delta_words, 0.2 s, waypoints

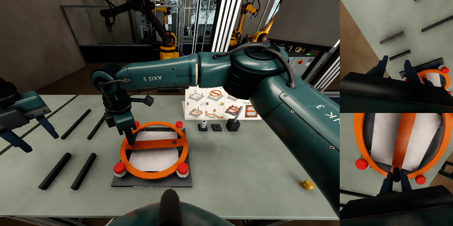R -141 310 263, 1 100 0, 49 0 -87, 20. L -349 246 196, 0 100 0, 61 0 79, 46. Base. Head 0 38. Camera 1264, 0 61 79, 100 0 0

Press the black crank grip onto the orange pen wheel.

R down 11 tipaway 0 close 20 L right 0 B500500500
